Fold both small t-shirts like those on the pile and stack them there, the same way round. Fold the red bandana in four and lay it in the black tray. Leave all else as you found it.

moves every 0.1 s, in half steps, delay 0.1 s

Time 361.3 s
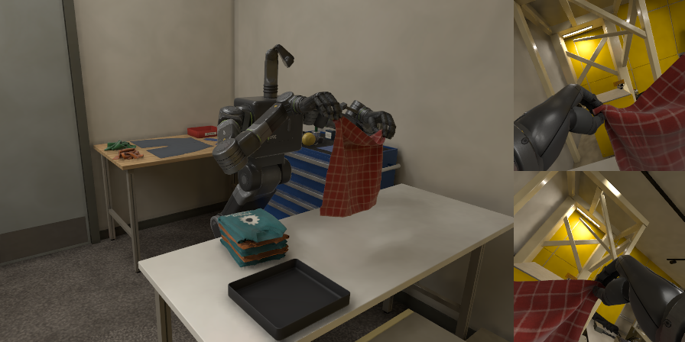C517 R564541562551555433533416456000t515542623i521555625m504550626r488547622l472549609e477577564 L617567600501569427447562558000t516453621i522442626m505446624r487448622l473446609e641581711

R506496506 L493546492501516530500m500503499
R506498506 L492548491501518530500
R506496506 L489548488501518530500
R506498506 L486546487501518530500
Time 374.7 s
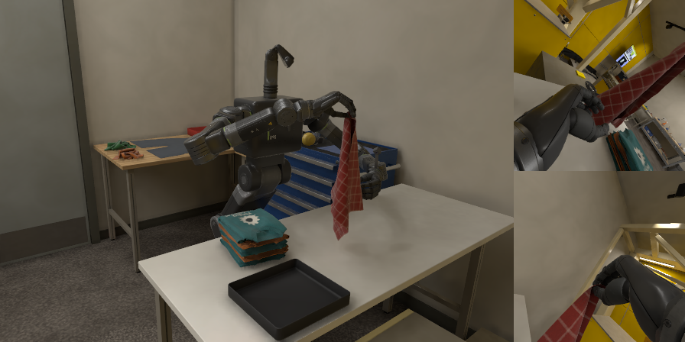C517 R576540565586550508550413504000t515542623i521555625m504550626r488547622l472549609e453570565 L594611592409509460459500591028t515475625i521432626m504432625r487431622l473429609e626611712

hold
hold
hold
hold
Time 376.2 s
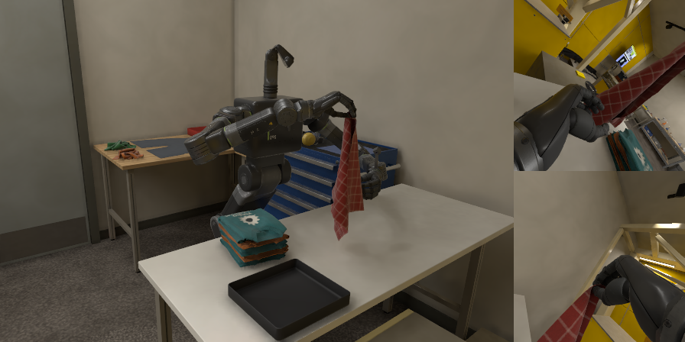C517 R576540566586550508550413504000t515542623i521555625m504550626r488547622l472549609e453570565 L594611592409509460459500591028t515475625i521432626m504432625r487431622l473429609e626611712

hold
hold
hold
L494496506501494497500
L489496509502488496500
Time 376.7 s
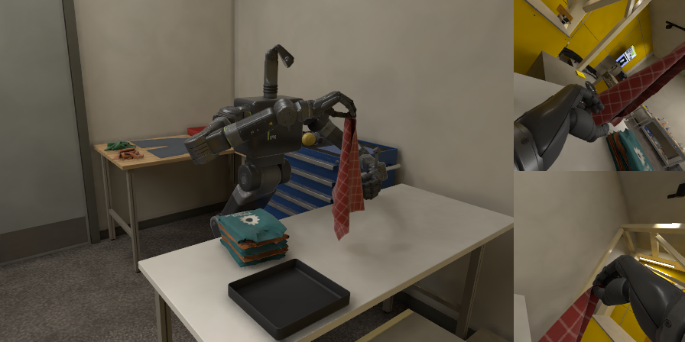C517 R576540566586550508550413504000t515542623i521555625m504550626r488547622l472549609e453570565 L594611592409509460459500591028t515475625i521432626m504432625r487431622l473429609e626611712

L484494509503484494500
L483492510503484494500
L484492509503484494500
L483492507502486496500
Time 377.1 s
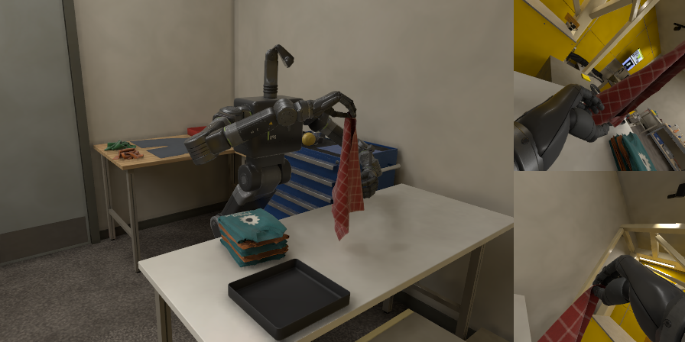C517 R576540566586550508550413504000t515542623i521555625m504550626r488547622l472549609e453570565 L592610593414513450450499587028t515475625i521432626m504432625r487431622l473429609e632602716

L485492506502488496500
L483492507501488497500e545398474
L488494507501484495500e538400469
L485498506504482495500
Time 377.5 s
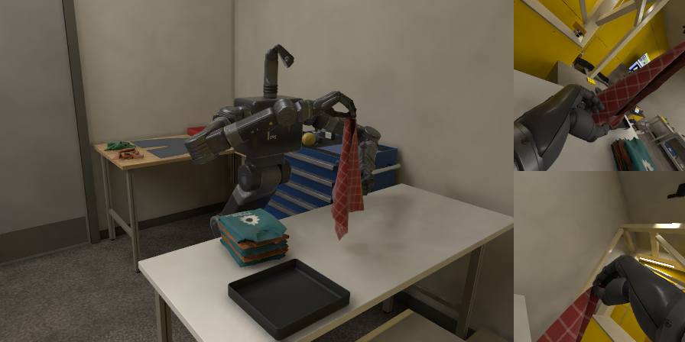C517 R576540566586550508550413504000t515542623i521555625m504550626r488547622l472549609e453570565 L589609594420516443442500581028t515475625i521432626m504432625r487431622l473429609e640584712

L484498504507480492500
L479496503507478492500e510448457
L477494500507478492500
L475494496508480493500
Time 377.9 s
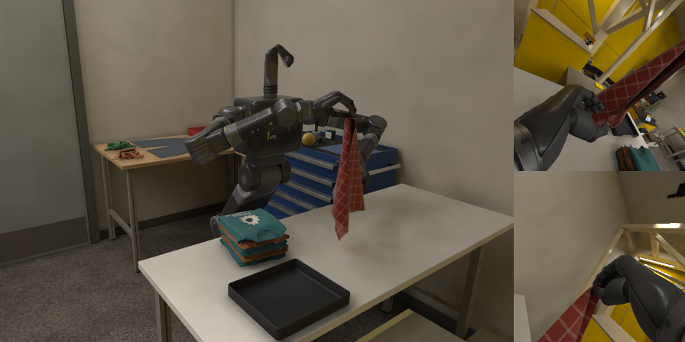C517 R576540566586550508550413504000t515542623i521555625m504550626r488547622l472549609e453570565 L586609594430522432431500572028t515475625i521432626m504432625r487431622l473429609e643573704

L475494493506482494500
L474494492506482494500
L474494492506482494500
L476496491506484494500
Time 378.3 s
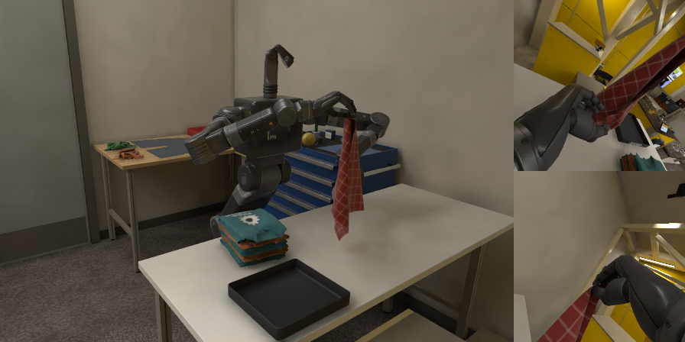C517 R576540566586550508550413504000t515542623i521555625m504550626r488547622l472549609e453570565 L582608592440528425422500562028t515475625i521432626m504432625r487431622l473429609e642571694

L479498491503490498500
L482498489502496499500
L484498488
L486498487
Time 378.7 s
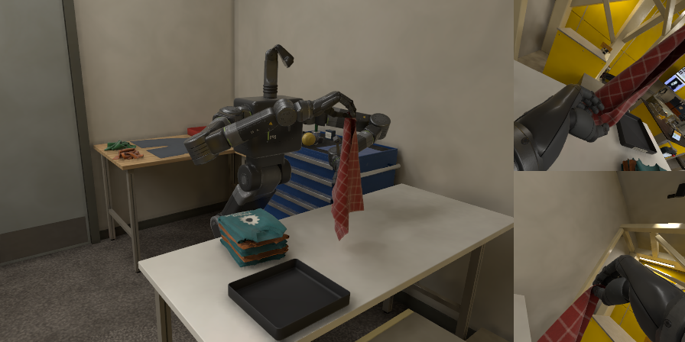C517 R576540566586550508550413504000t515542623i521555625m504550626r488547622l472549609e453570565 L578609590445531422418500557028t515475625i521432626m504432625r487431622l473429609e640571688

L484498488
L485498490
L485496490
L486496492
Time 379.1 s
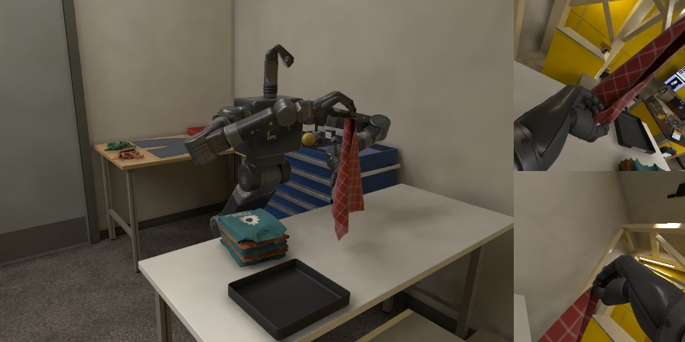C517 R576540566586550508550413504000t515542623i521555625m504550626r488547622l472549609e453570565 L576608587445531422418500558028t515475625i521432626m504432625r487431622l473429609e639572684

L487498494
L491500496
L495498499
hold
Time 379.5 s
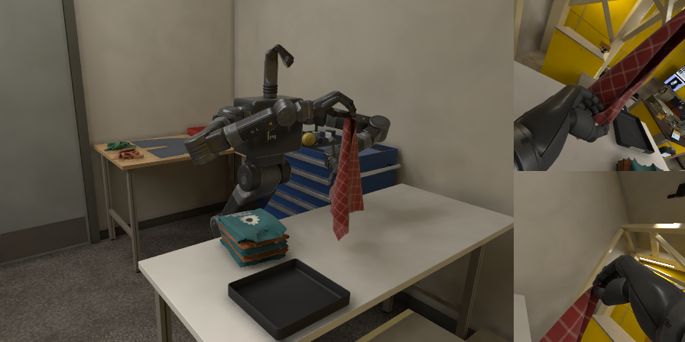C517 R576540566586550508550413504000t515542623i521555625m504550626r488547622l472549609e453570565 L573608585445531422418500558028t515475625i521432626m504432625r487431622l473429609e638573681

hold
hold
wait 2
L495502499
L489506497r500501500
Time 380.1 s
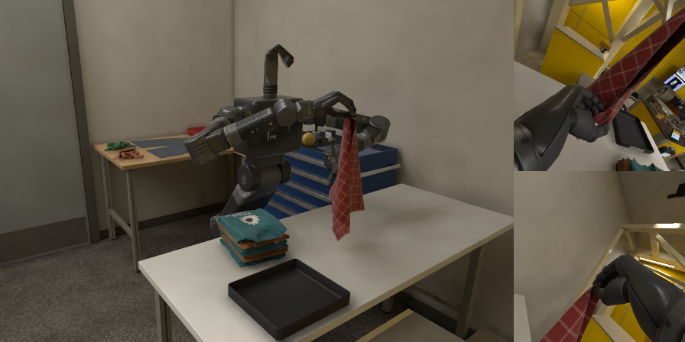C517 R576540566586550508550413504000t515542623i521555625m504550626r488547622l472549609e453570565 L573608585445531422418500558028t515475625i521432626m504432625r487431622l473429609e638573681

L485508495e491504480
L485508495t500497500i500503500m500503500r500503500l500503500
L485504495t501495499i500503499m500502499r500506500l500506500
L491502496t500498500i500502500m500502500r500503500l500502500
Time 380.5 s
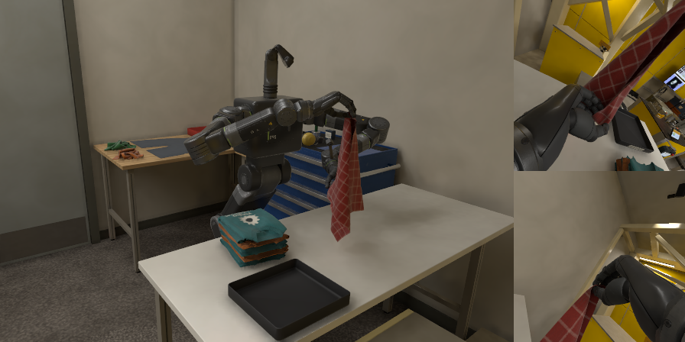C517 R576540565586550508550413504000t515542623i521555625m504550626r488547622l472549609e453570565 L570610584445531422418500558024t515472624i521434625m504434625r487434622l472432609e636574677

L496500498t500498500i500501500r500505500l500505500
L497500499t500493498i500504499m500502499
Lt500499500i500501500m500501500r500501500l500502500
Lt501495499i500503500m500502500r500502500l500502500
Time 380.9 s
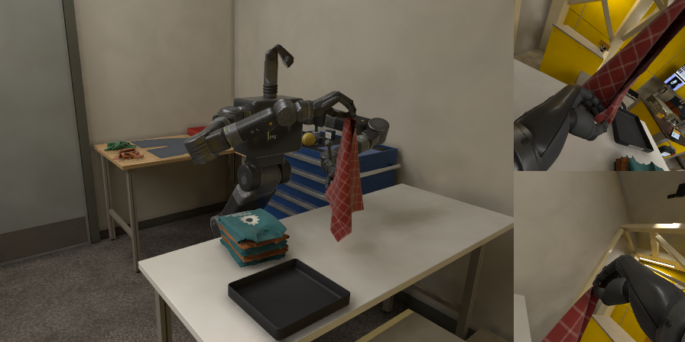C517 R576540566586550508550413504000t515542623i521555625m504550626r488547622l472549609e453570565 L569611583445531422418500558017t515468623i521437625m504435625r487439622l472437609e635575676

Lt500502501i500500501m500501501r500498500l500498500
Lt500501500m499500500r500502500l500502500
Lt500496499i500502499m500502499r500503500l500503500
Lt500499501i500502500m500502500r501500500l500501500
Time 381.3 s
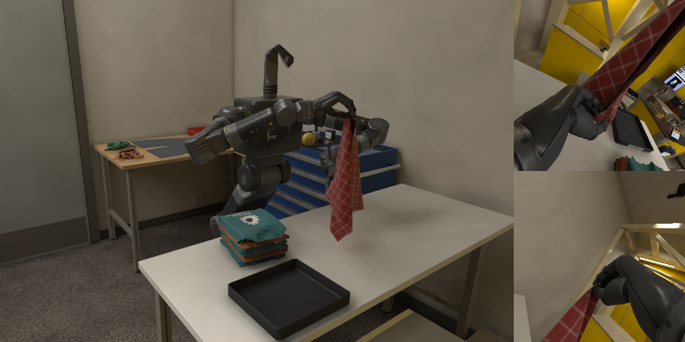C517 R576540566586550508550413504000t515542623i521555625m504550626r488547622l472549609e453570565 L569611583445531422418500558016t515468624i521437625m504436625r487440622l472438609e635575676

Lt500498500i500502500m500501500r500502500l500502500
Lt501493498i500505499m500502500r500502500l500502500
Lt500499500i500501500m500501500r500501500l501500500
Lt500496499i500502499r500502500l500502500
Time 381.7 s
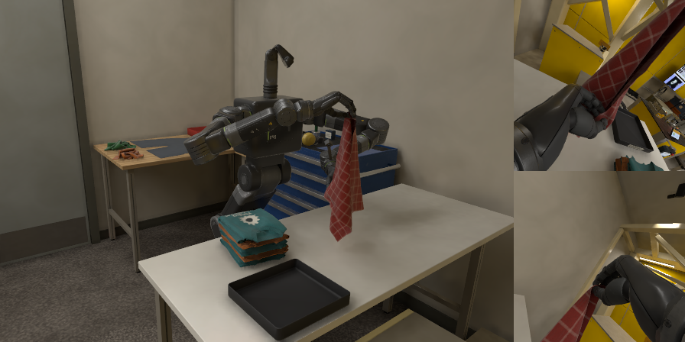C517 R576540566586550508550413504000t515542623i521555625m504550626r488547622l472549609e453570565 L569611583445531422418500558008t516463623i521441625m504438625r487442622l472440609e635575676

Lt499503502i500500501m500501501r500500499l500500499
Lt500501500m500501500r500502500l500502500
Lt500494498i500503499m500503499r500502500l500502500
Lt499500500i500501500m500501500r500501500l500500501
Lt500495499i500503499m500502499r500503500l500503500
Lt501491497i500505498m500503499r500502500
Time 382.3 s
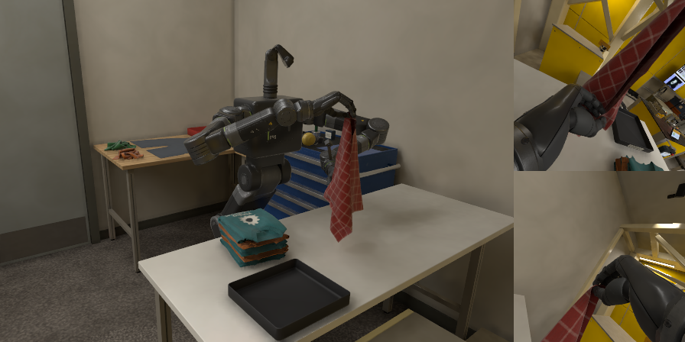C517 R576540566586550508550413504000t515542623i521555625m504550626r488547622l472549609e453570565 L569611583445531422418500558004t515461623i521443625m504441625r487444622l472442610e635575676

Lt500502501i500500501m500501500r500499500l500500499
Lt500499500i500501500m500501500r500501500l500501500
Lt501493497i499505498m500502499r500502500
Lt502487495i499508497m500504499r500503500l500503500
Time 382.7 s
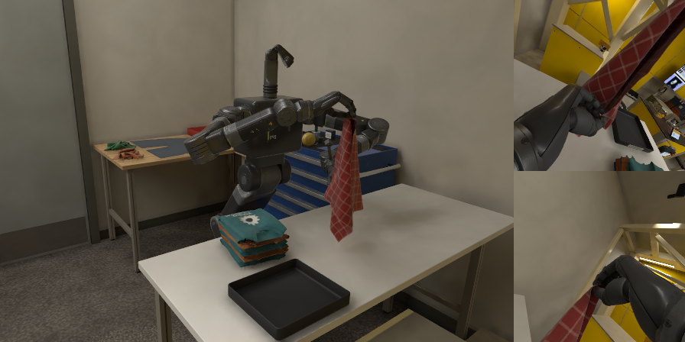C517 R576540566586550508550413504000t515542623i521555625m504550626r488547622l472549609e453570565 L569611583445531422418500558000t515458623i521445625m504443624r487446622l472444609e635575676

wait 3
Li500508497r500501500
Lt502489496
hold
Lm500501499
Li499509497
hold
hold
Ll501501500
L505496504498502501500
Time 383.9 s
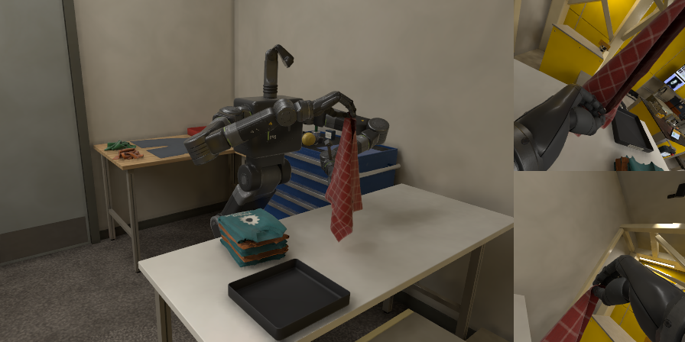C517 R576540566586550508550413504000t515542623i521555625m504550626r488547622l472549609e453570565 L569611583445531422418500558000t515456622i520444625m504446623r487448622l472446609e635575676

R498498501498504501500 L513494506498506501500
R500498500499506503500e488474500 L521492509499510503500
R500496500500508504500e487466501 L525492511498512504500
R500496500502508503500 L526490513498514504500
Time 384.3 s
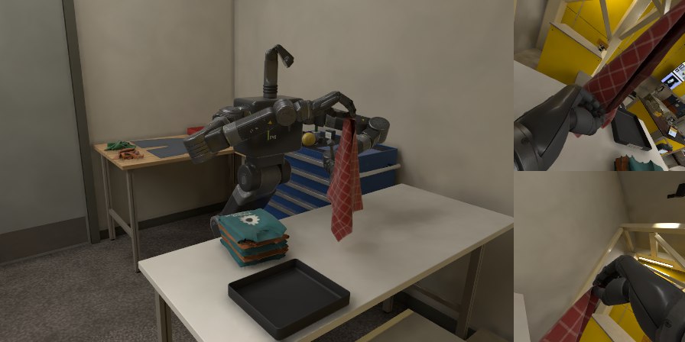C517 R576540565586551505551414503000t515542623i521555625m504550626r488547622l472549609e451566565 L572610584441530425421499561000t515456622i520444625m504446623r487448622l473447609e638573682

R500498500502508503500 L529490514497516502500
R499502498502508503500e489468502 L530488513498516504500
R498500497502510503500 L532488512498516504500
R498498497500510504500 L531486510496516505500
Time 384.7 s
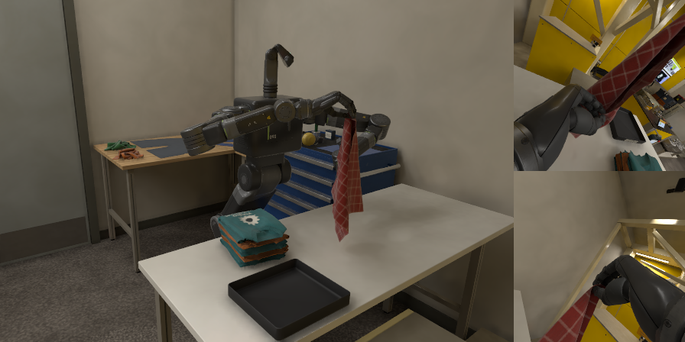C517 R576540564585553501553415498000t515542623i521555625m504550626r488547622l472549609e449560565 L577608586433527431428499569000t515456622i520444625m504446623r487448622l473447609e641571691

R499498498500510504500 L532484512496518505500
R498500497503512505500e498494501 L532486512496520505500
R498502497503512505500 L535488512496520505500
R498500497502512503500 L535488512496520505500
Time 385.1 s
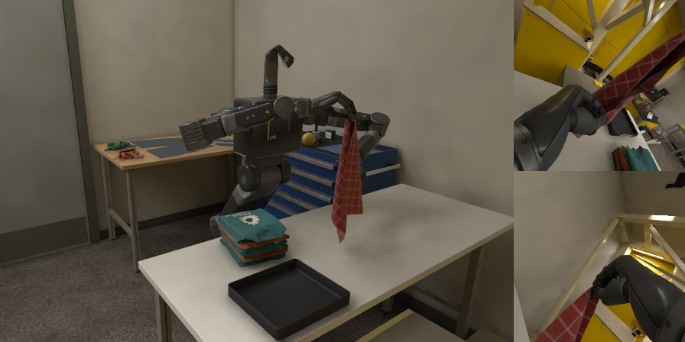C517 R576541563583556496555417494000t515542623i521555625m504550626r488547622l472549609e448558565 L582606588425523438436499577000t515456622i520444625m504446623r487448622l473447609e642572698

R498504497503512505500 L536490514496522505500
R498502497503512505500 L535490512498522504500m500502500
R500504496501514506500 L539492512498522504500
R500504496500514504500 L538488510496522505500
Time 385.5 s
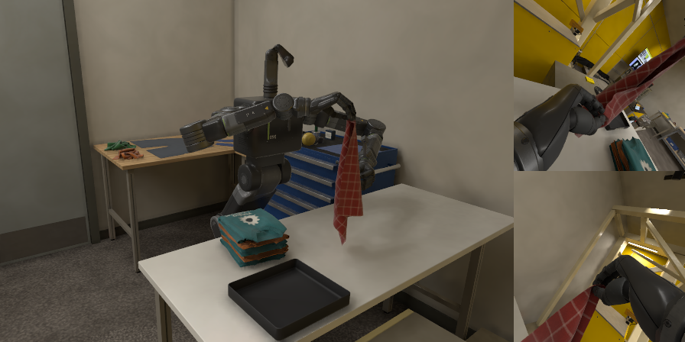C517 R575542561580559490558419487000t515543623i521555625m504550626r488547622l472549609e450561565 L590604591415519451449498586000t515456622i520445625m504446624r487448622l473447609e639587710

R497504495503514505500 L539486512494522506500i500509497r500501500
R496506493503514505500 L536478511495520503500
R496506493503514505500 L536478511497512495500t502489496
R499510494501514506500 L534476511501504486500
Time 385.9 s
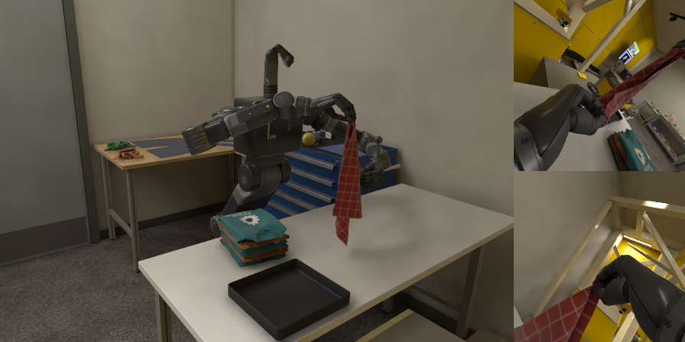C517 R575543559577562483559422480000t515543623i521555625m504550626r488547622l472549609e451562565 L598601593409516463462500592000t515456622i521445625m504446624r487449622l473447609e635596712

R498510497501514506500 L534474511503494477500l500501500
R498510497501514506500 L532472512504488470500i499510496m500502499
R497510495503514505500 L532472512504486467500e526424522
R499510494503514505500 L528474509504486467500e523424519
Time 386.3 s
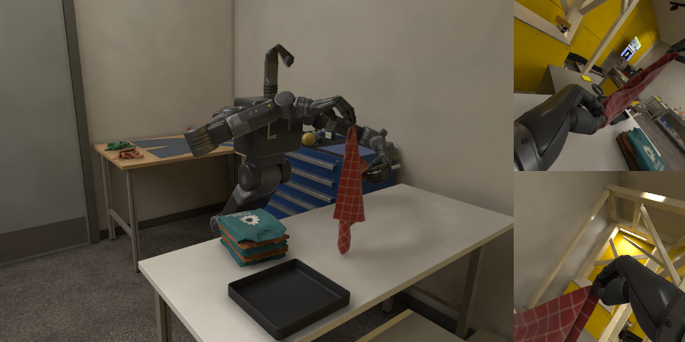C517 R575546558572565477560424473000t515543623i521555625m504550626r488547622l472549609e453563564 L605597595414532459458505591000t515455622i521445625m504446624r487449622l473448609e640584715

R499512494503514505500 L530472508503486466500e519422517
R498514492501514506500 L527472507504486467500e513430511
R496516493501516506500 L528470505504484467500
R496514493504516507500 L524472505504484467500
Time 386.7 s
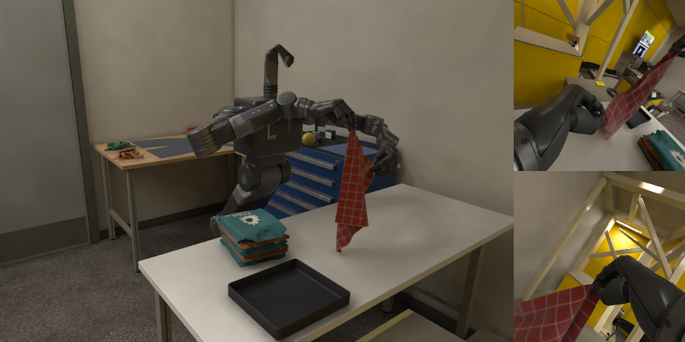C517 R575549556567569471560427466000t515543623i521555625m504550626r488547622l472549609e456564564 L612593596428551453452512587000t515455622i521445625m504446624r487449622l473448609e643570718

R499514494503514505500 L523472503504486467500
R499514494501514506500 L522472501504486467500
R499518494501514506500 L522472499504486467500
R496516493503514505500 L521472500504486467500
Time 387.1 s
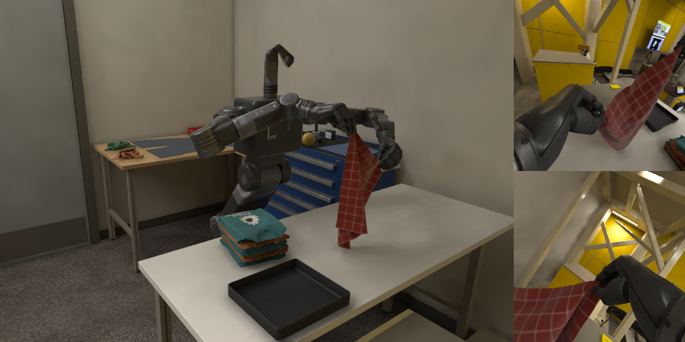C517 R575553554561572466559431459000t515543623i521555625m504550626r488547622l472549609e459564563 L617589596446567448447521582000t515455622i521445625m504446624r487449622l473448609e643564719

R496518493503514505500 L518472499504486467500
R497518495503514505500 L516474496504486467500
R497520495501514506500e515496498 L515474494503486468500
R499520494501514506500 L513474495504486470500
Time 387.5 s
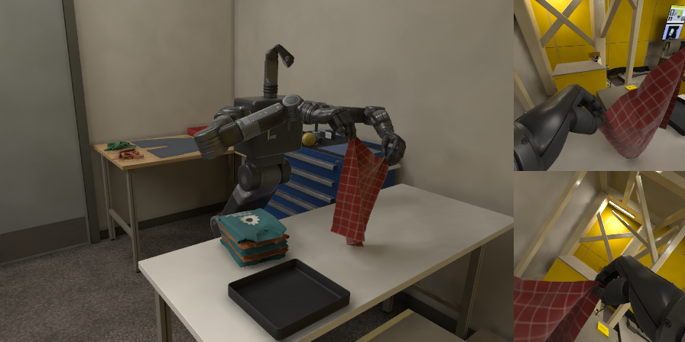C517 R574557552555575462557434452000t515543623i521555625m504550626r488547622l472549609e462565563 L622584595467578446445530578000t515455622i521445625m504446624r487449622l473448609e644562716

R499518494503512505500 L511476496505486472500
R497518495503512505500 L510476494505488472500
R497518495503512505500 L510476494505488472500
R497518495500512504500 L507478492503488473500e501482474
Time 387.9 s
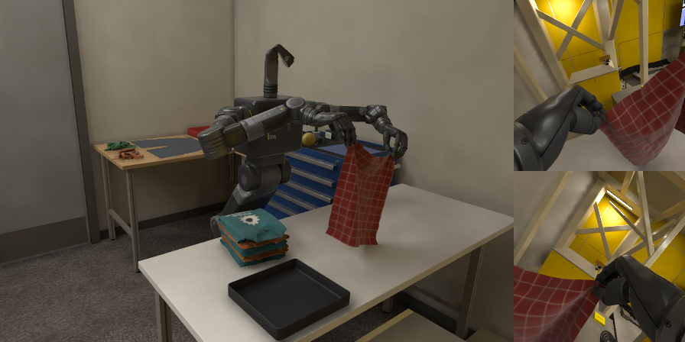C517 R574561550548577459555437446000t515543623i521555625m504550626r488547622l472549609e465565562 L626580594488584447445539574000t515455622i521445626m504446624r487449622l473448609e644560712

R499520494502512503500 L507480492503488473500
R499520494503512505500 L504482491504488475500
R499518494503510505500 L504482491503490477500
R498518497500510504500 L503482489503490477500
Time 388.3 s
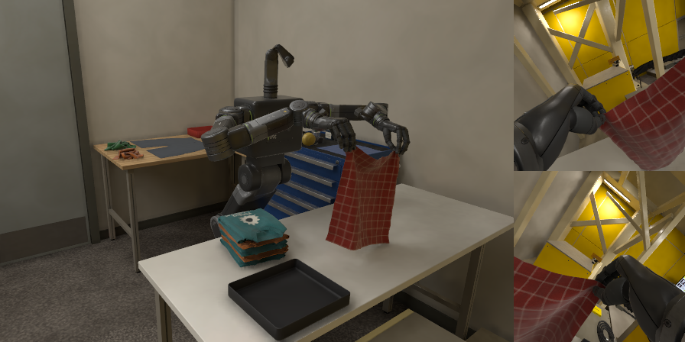C517 R574565549542579456553439440000t515543623i521555625m504550626r488547622l472549609e468566562 L628576592508585448446547570000t515455622i521445626m504446624r487449622l473448609e644557706

R498518497502510503500 L504484491503490477500
R498516497502510503500 L500486493502490480500
R498514497502508503500 L500486493502492480500
R498514497499508503500 L499488491502492483500
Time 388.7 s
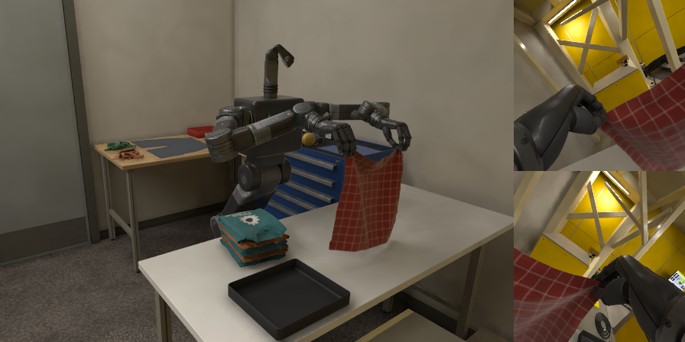C517 R574569548537581455550441436000t515543623i521555625m504550626r488547622l472549609e471567562 L630574590523584451449553568000t515455622i521445626m504446624r487449622l473448609e643556700

R498512497499506503500 L499488491502494483500
R498510497501506502500 L499490494502494487500
hold
hold
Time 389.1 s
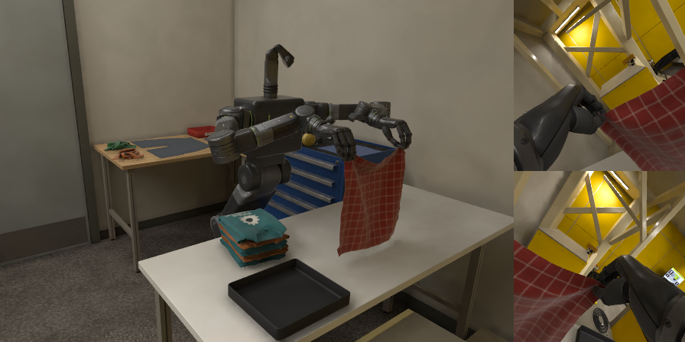C517 R574572547534582454548443434000t515543623i521555625m504550626r488547622l472549609e472568562 L631572588534582454452557566000t515455622i521445626m504446624r487449622l473448609e643555696

hold
hold
hold
L498498501
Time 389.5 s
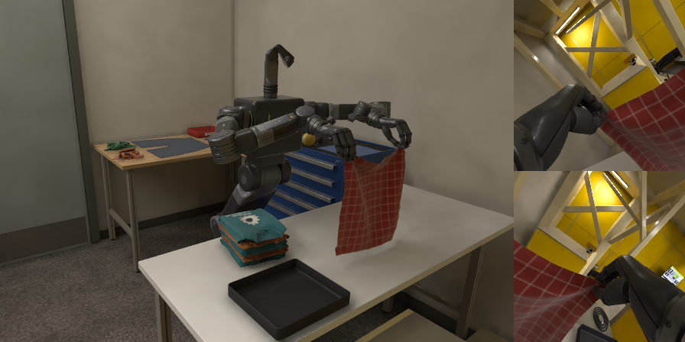C517 R574572547534582454548443434000t515543623i521555625m504550626r488547622l472549609e472568562 L631572589534582454452557566000t515455622i521445626m504446624r487449622l473448609e643555696

R497496502
hold
hold
R498498501
hold
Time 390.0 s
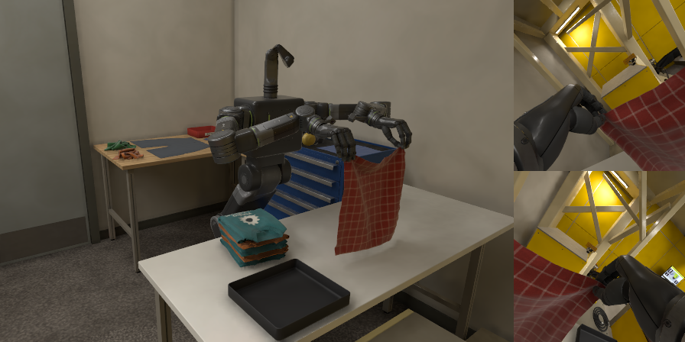C517 R573572547534582454548443434000t515543623i521555625m504550626r488547622l472549609e472568562 L631572588534582454452557566000t515455622i521445626m504446624r487449622l473448609e643555696

hold
hold
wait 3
R506498490501500502500 L508498491501500502500
R513498479504500502500e509492499 L518496478504500502500
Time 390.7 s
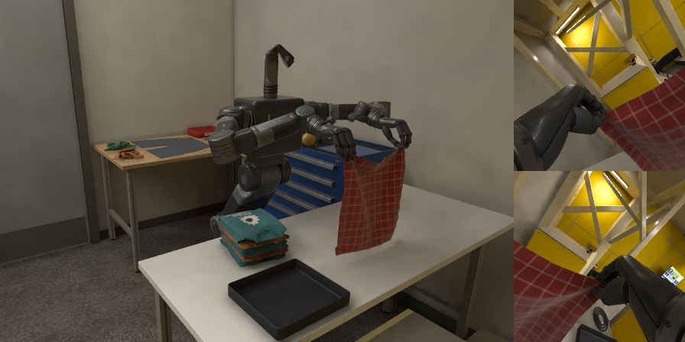C517 R574572546533582454548443434000t515543623i521555625m504550626r488547622l472549609e472568562 L631572588533582454452557566000t515455622i521445626m504446624r487449622l473448609e643555696

R518498471504500502500e513490499 L523496471504500502500
R518500471504500502500e513492499 L521494472504500502500
R516502475504500502500 L519496477504500502500
R513502479504500502500 L515492482504500502500
